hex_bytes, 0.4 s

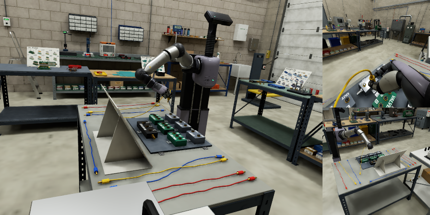R 67 305 1247, 52 71 47, 68 0 -74, 2, tips 12 30 104, 13 52 105, 6 38 52, -8 36 47. Base. Camera 503, 2 29 96, 100 -8 0

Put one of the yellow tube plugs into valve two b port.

51588E91F5BC9659D4FE4800800800800800800800800800800800800800800800
